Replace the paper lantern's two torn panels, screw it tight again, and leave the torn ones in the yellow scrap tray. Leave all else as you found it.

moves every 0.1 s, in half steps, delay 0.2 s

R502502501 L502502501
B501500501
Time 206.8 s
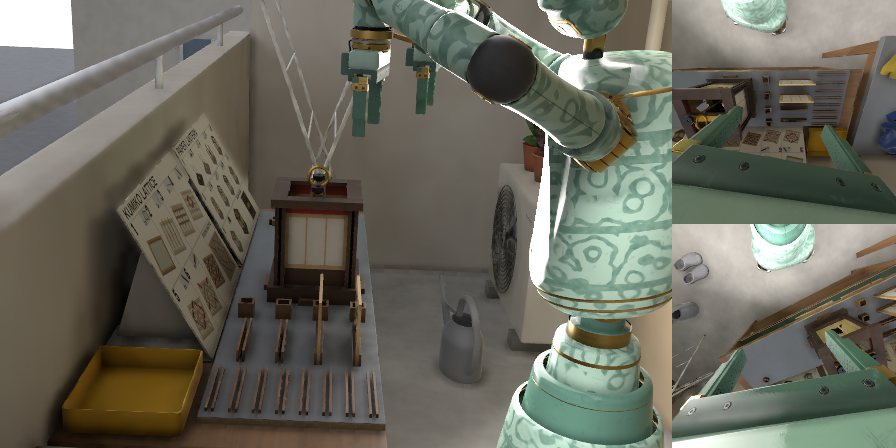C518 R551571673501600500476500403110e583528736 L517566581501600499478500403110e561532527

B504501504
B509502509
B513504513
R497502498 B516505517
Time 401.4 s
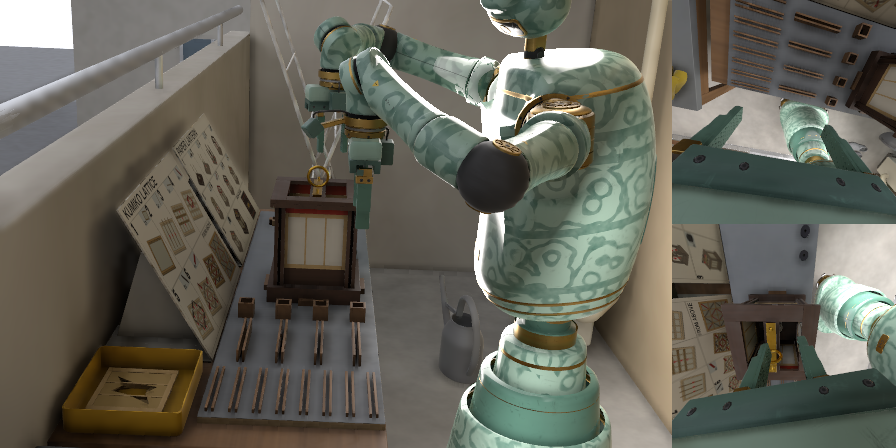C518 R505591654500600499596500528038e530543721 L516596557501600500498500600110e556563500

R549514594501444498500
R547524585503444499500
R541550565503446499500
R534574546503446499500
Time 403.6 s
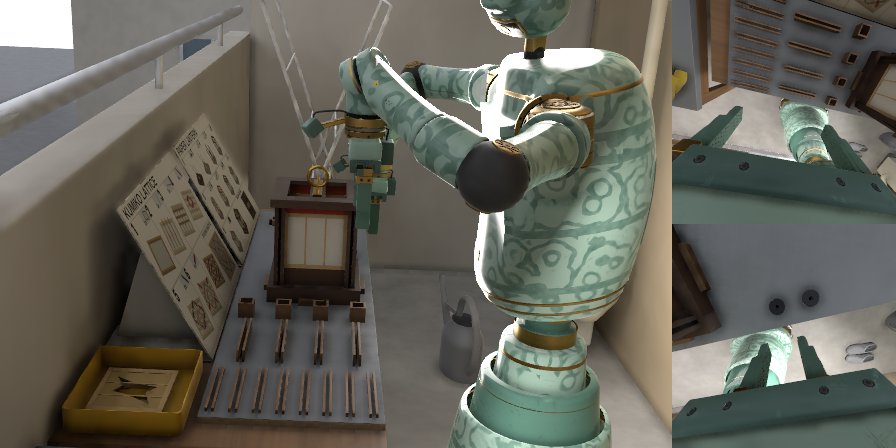C518 R530645690500600500501500600038e554567753 L516596557501600500498500600110e556563500

R458530499
R459536497
R466540497
R479540499
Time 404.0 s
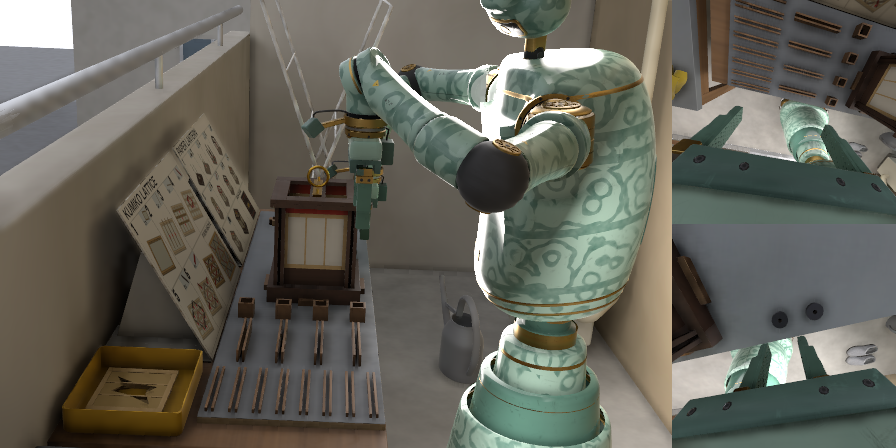C518 R524649690501600500501500600038e551569751 L516596557501600500498500600110e556563500

R493536500
R500526500
R500516500
R500508500
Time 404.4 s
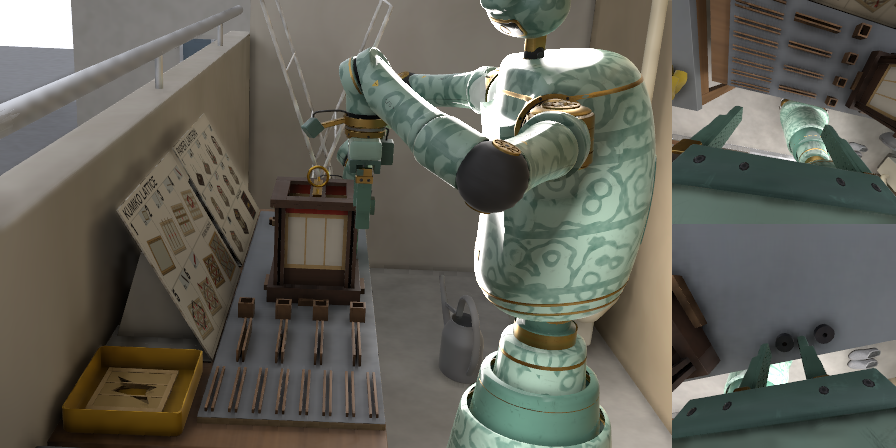C518 R519657689501600500501500600038e548573748 L516596557501600500498500600110e556563500

R500504500
hold
R502502501499500502482
hold
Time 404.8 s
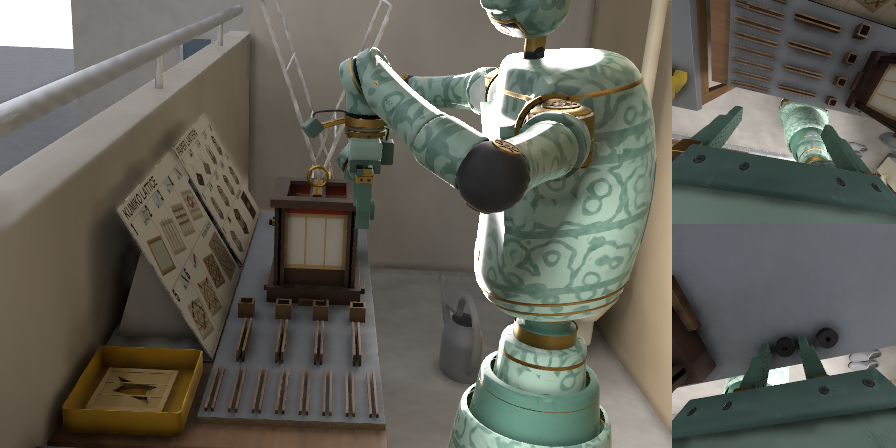C518 R519659689500600500501500600038e548574747 L516596557501600500498500600110e556563500

R500500500500500500500
hold
hold
R503502499500500500496
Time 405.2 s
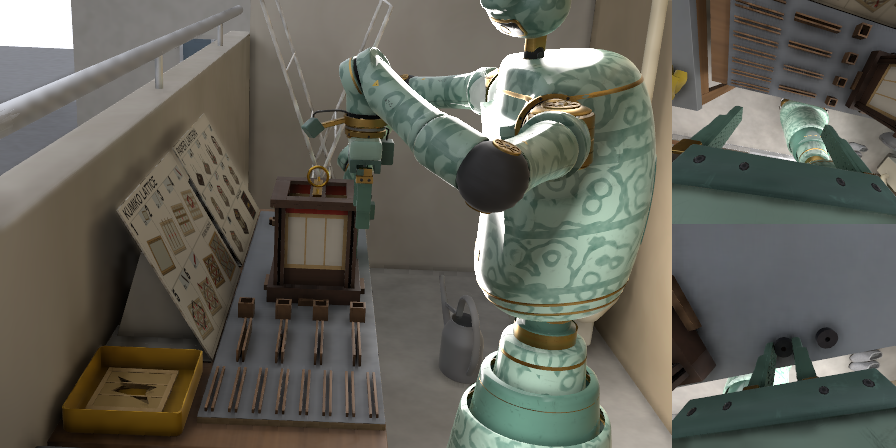C518 R519659690500600500501500600023e548574748 L516596557501600500498500600110e556563500

hold
R500502500
hold
R500492500
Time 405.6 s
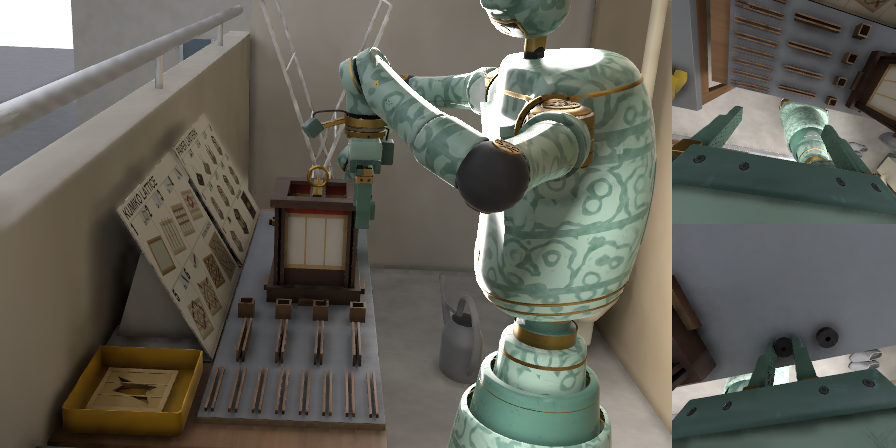C518 R519659689500600500501500600023e548574748 L516596557501600500498500600110e556563500

R502478501
R502452501500492500500
R502422501500478500500e505446510
R503402499500460500500e506436509
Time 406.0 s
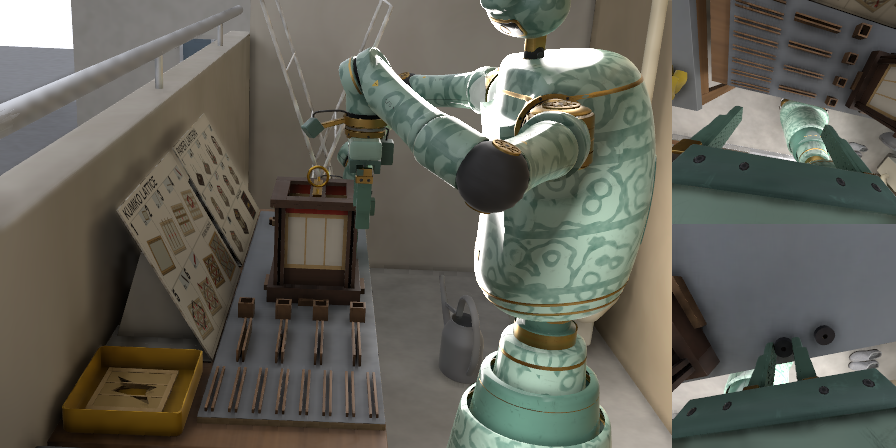C518 R519656690500600500500500600023e549573748 L516596557501600500498500600110e556563500

R503392499503440499500
R501394498503428499500
R499396494501422498500
R494402487501416498500
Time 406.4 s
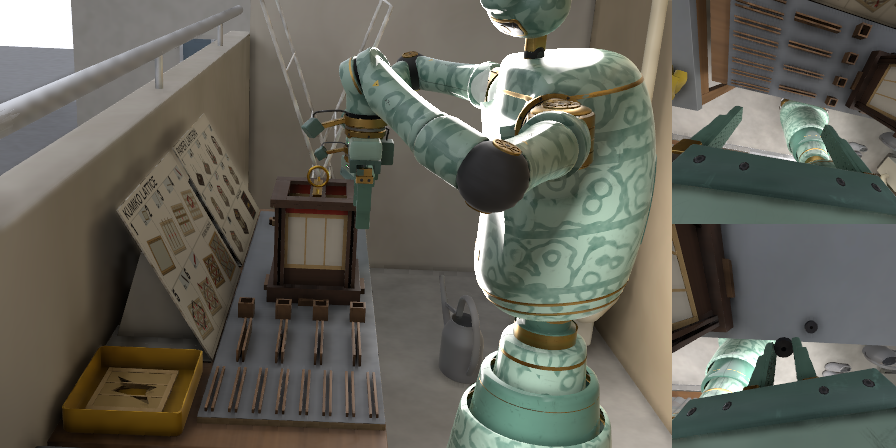C518 R519634689499600500466500594023e551561751 L516596557501600500498500600110e556563500

R489414474501412498500
R484424466501408498500
R482430462501406498500
R481436456501404498500
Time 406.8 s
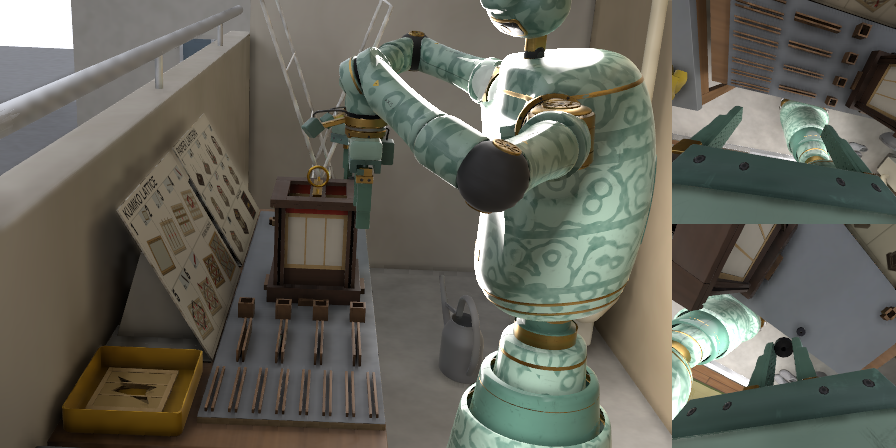C518 R517614685500600500417500555023e551549749 L516596557501600500498500600110e556563500

R480446454502404501500
R478460450500404500500
R475478446500404500500e470468450
R473490442500406500500
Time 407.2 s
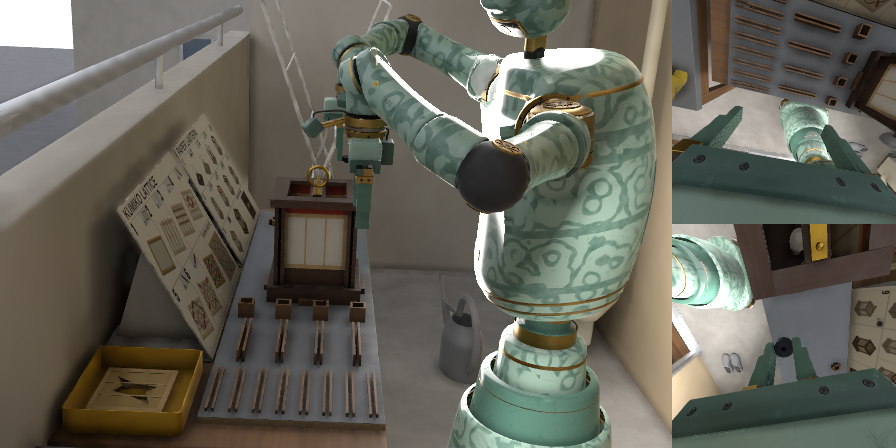C518 R512601676500600500401500486023e545539741 L516596557501600500498500600110e556563500

R473494439500404500500
R473496439500404500500
R473496439499404502500
R474500445499406502500
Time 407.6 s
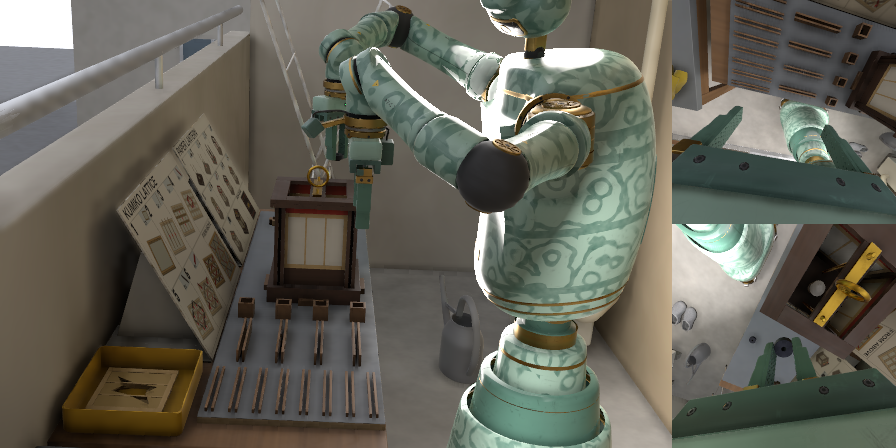C518 R506598663501600500434501424023e538533729 L516596557501600500498500600110e556563500

R474504455500408500500
R477512469500420500500
R484520485499438502500
R491520496499462502500
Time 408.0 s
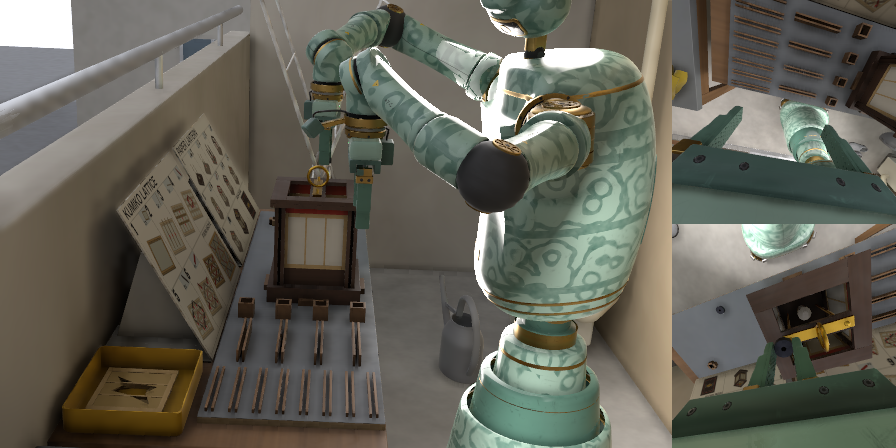C518 R500598653501600500498500400023e532532717 L516596557501600500498500600110e556563500

R496516500500484500500
R500510500
hold
hold
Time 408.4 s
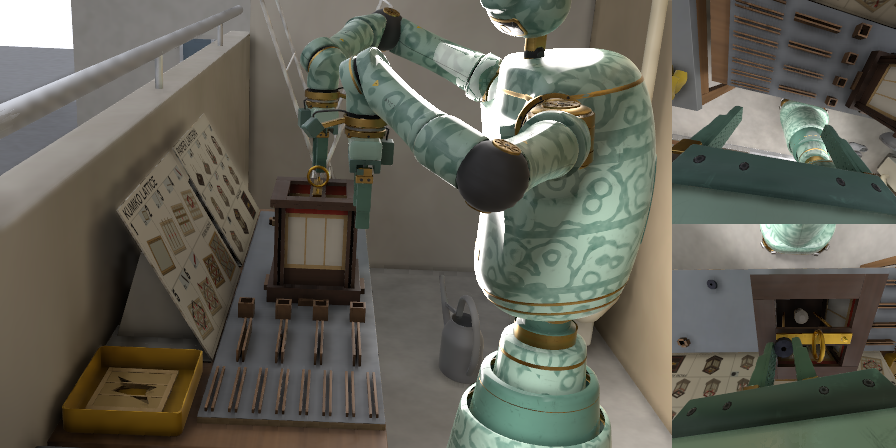C518 R498602651500600500522500402023e530534714 L516596557501600500498500600110e556563500

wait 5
R500504500500496500500
R499508502500492500500
R500508500500492500500
R500508500
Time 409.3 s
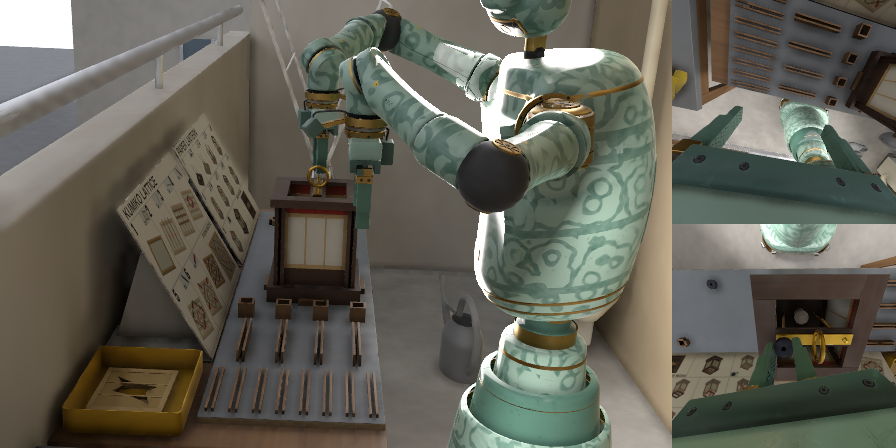C518 R498602651500600500523500403023e530534714 L516596557501600500498500600110e556563500

R500508500
R502510501
R502510501
R500508500
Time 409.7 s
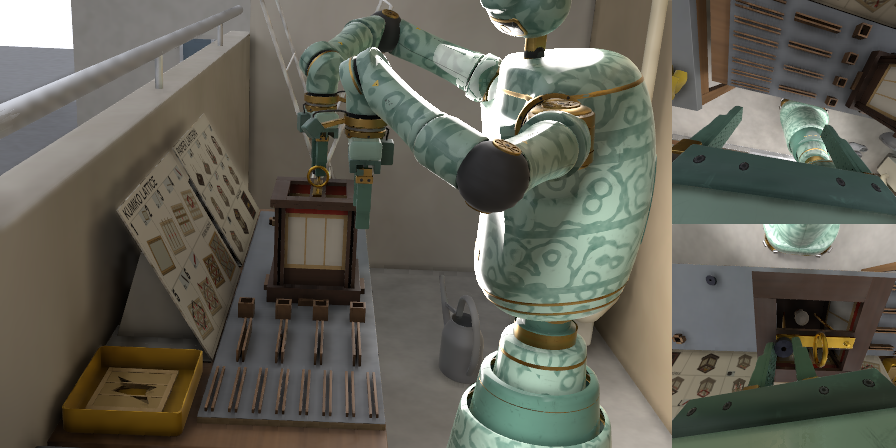C518 R498603651500600500526500403023e530535714 L516596557501600500498500600110e556563500

hold
hold
R503502499
hold
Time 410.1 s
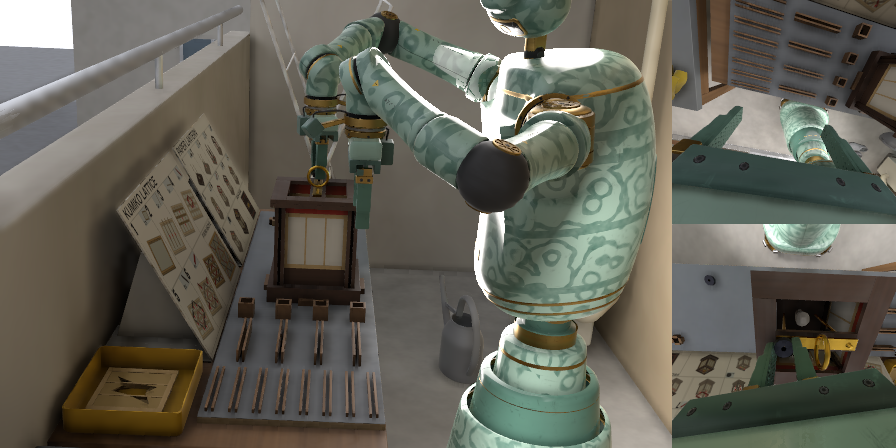C518 R497605651501600500526500403023e530536714 L516596557501600500498500600110e556563500

hold
hold
R500502500
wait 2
R500502500499546502500
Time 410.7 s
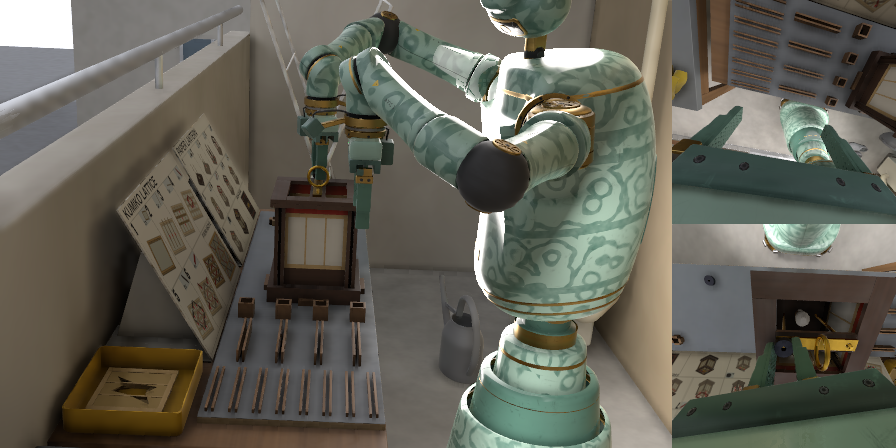C518 R498605651501600500526500403023e530536714 L516596557501600500498500600110e556563500

R500502500499592502500
R500502500500610500500
R500502500500610500500
R501502498499610502500
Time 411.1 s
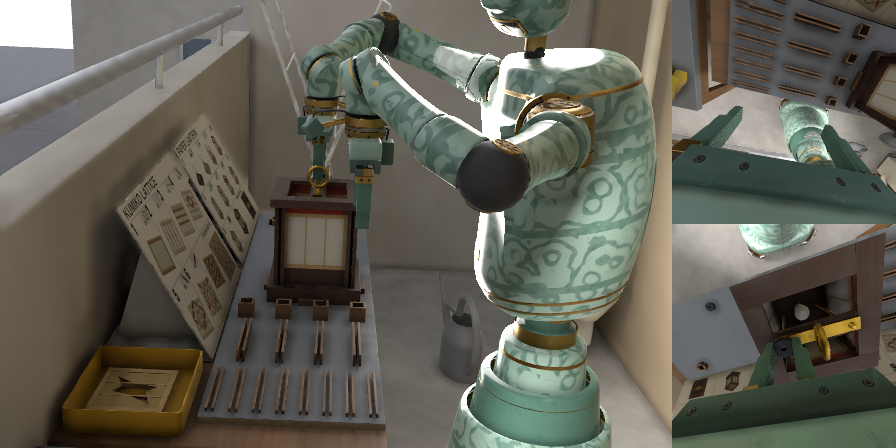C518 R498605652500600500482500402023e529537714 L516596557501600500498500600110e556563500

R501502498499612502500
R501502498497612501500
R501502498497610501500
R499502497499610502500
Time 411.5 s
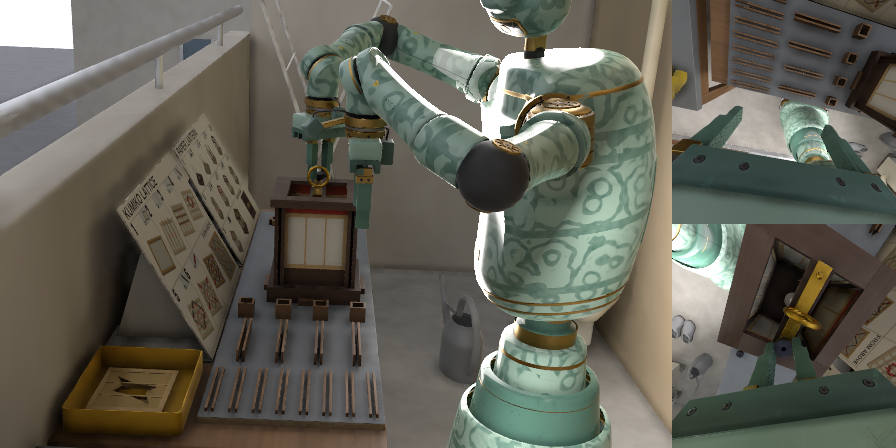C518 R498605652500600501415500447023e529538715 L516596557501600500498500600110e556563500

R499502497499610502500
R499502497497612501500
R498502499497612501500
R498502499499612502500
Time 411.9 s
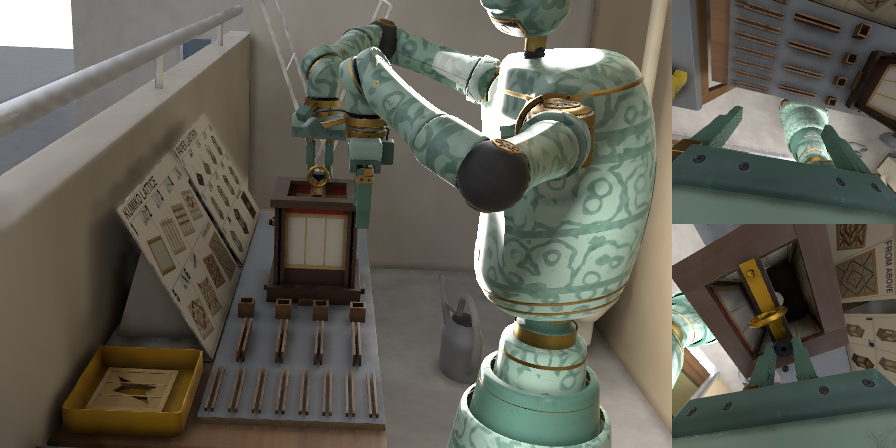C518 R498605652500600501404500527023e529540715 L516596557501600500498500600110e556563500

R498502499499610502500
R498502499499610502500
R498502499500612500500
R498502499500612500500
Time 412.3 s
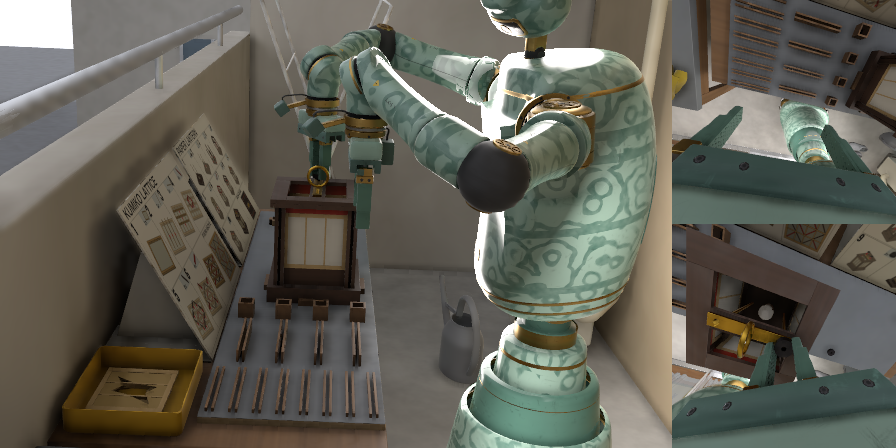C518 R498605652500600500455500589023e528543716 L517596557501600500498500600110e556563500

R498502499499612502500
R497502501499610502500
R497502501499610502500
R497502501499612502500
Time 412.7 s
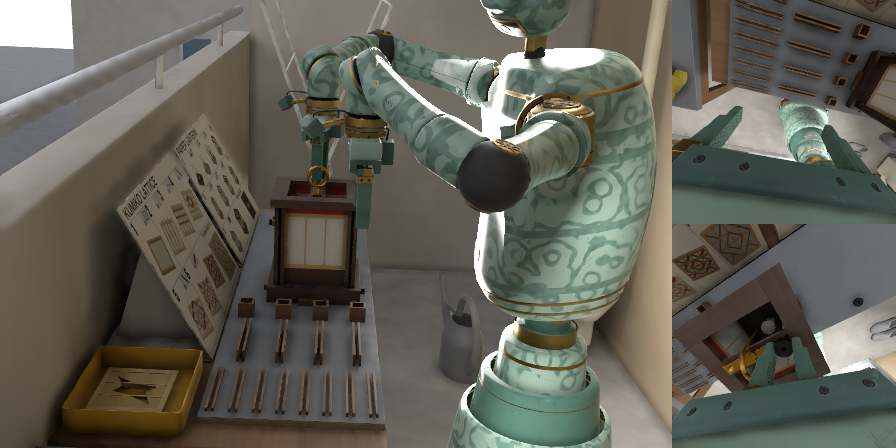C518 R498605651500600500537500593023e527546717 L516596557501600500498500600110e556563500

R499502502498612499500
R499502502498612499500
R499502502500612500500
R499502502500612500500
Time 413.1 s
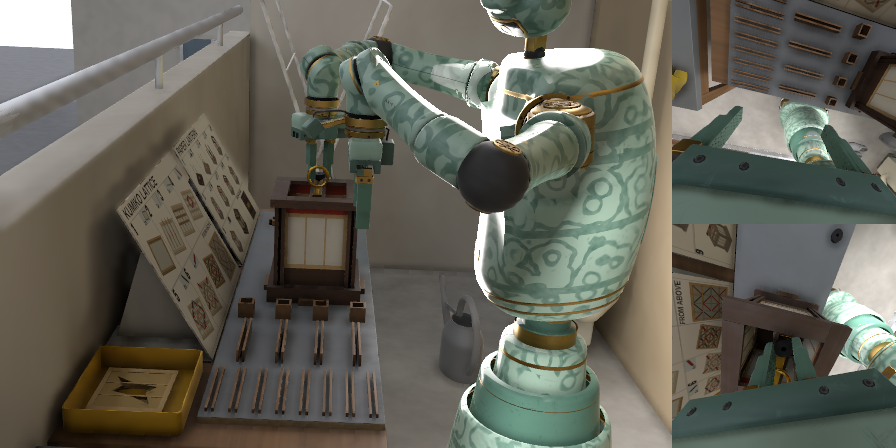C518 R498605651501600500593500535023e527550717 L516596557501600500498500600110e556563500

R499502502500604500500
R501502503500564500500
R501502503500522500500
R501502503500504500500
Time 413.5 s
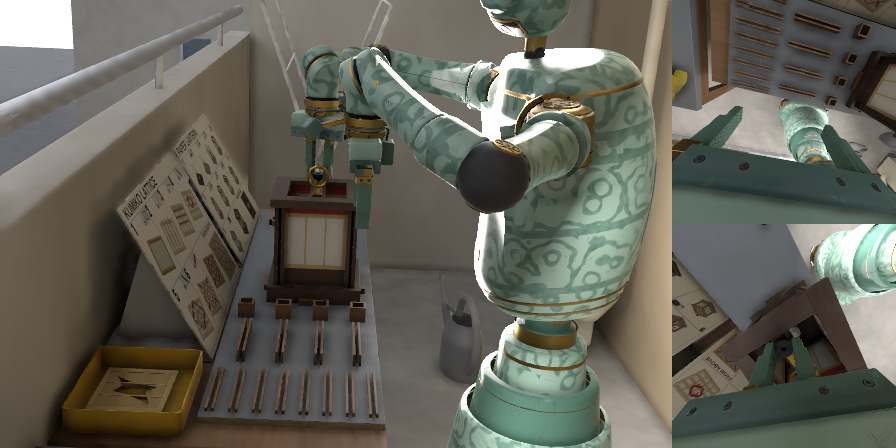C518 R498605651500600500592500460023e526554717 L516596557501600500498500600110e556563500

hold
R501502503500500500510
hold
R502502501500494500500
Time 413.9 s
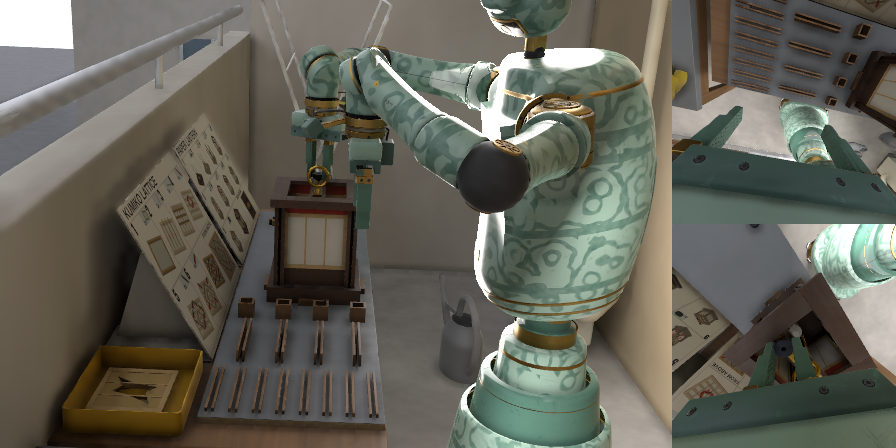C518 R498605651500600500590500456023e526555717 L516596557501600500498500600110e556563500

R501502498500456500500
R501500498500412500500
R502500501502392501500
R502500501502388501500
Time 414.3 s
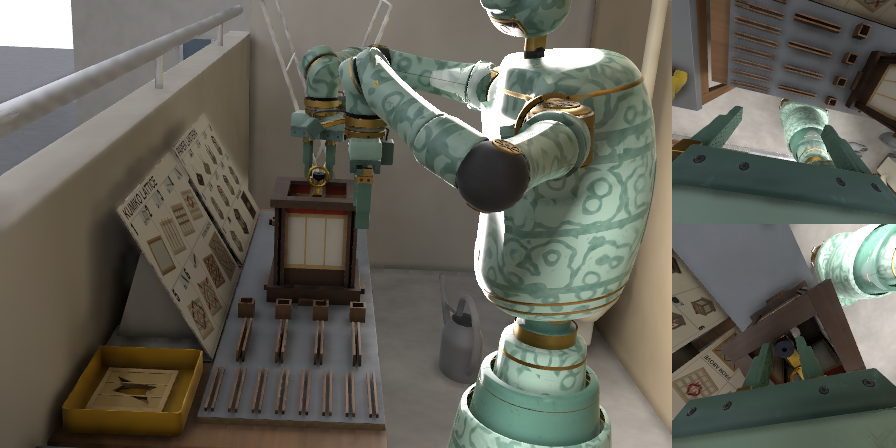C518 R498605651500600500597500477033e526554717 L516596557501600500498500600110e556563500

R500500500500388500500
R500500500500390500500
R502502501500390500500
R503502499500388500500
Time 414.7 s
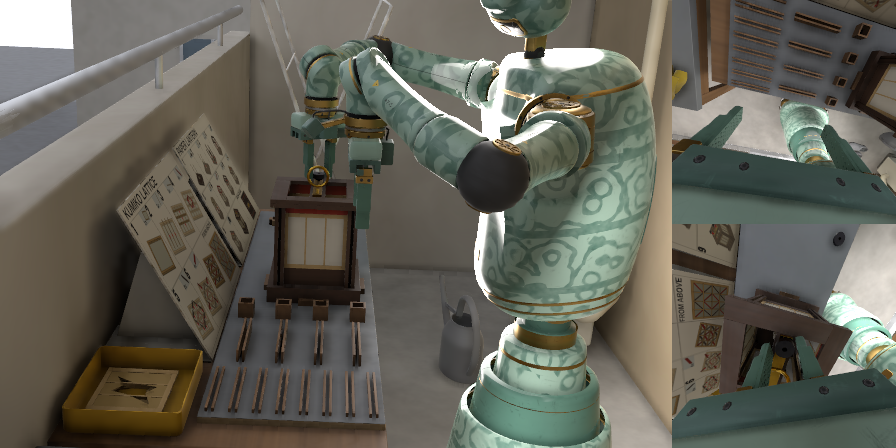C518 R497605651500600500582500557033e527550717 L516596557501600500498500600110e556563500

R503500499500388500500
R500500500500390500500
R500502500499390502500
R502502501500390500500
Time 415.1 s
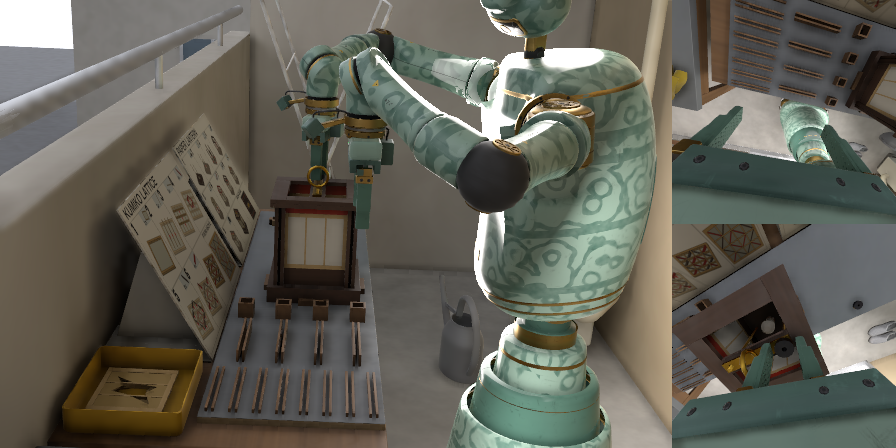C518 R498605651501600500513500599033e528546717 L516596557501600500498500600110e556563500

R502500501502388501500
R500500500502388501500
R500502500500388500500
R500502500500390500500
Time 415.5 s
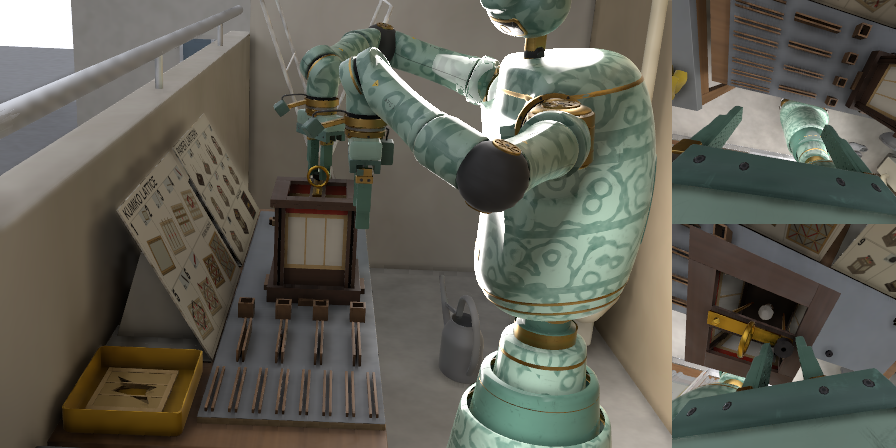C518 R498605652500600501435500576033e528543716 L516596557501600500498500600110e556563500

R502502501500390500500
R503502499500390500500
R501502498500388500500
R500500500500390500500
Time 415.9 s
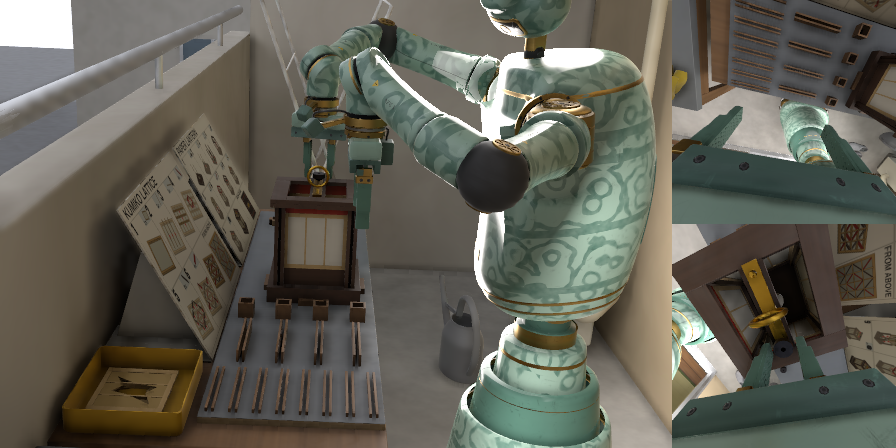C518 R498605652500600500400500503033e529540715 L516596557501600500498500600110e556563500

R502500501500390500500
R502502501502390501500
R500502500502388501500
R500502500500388500500
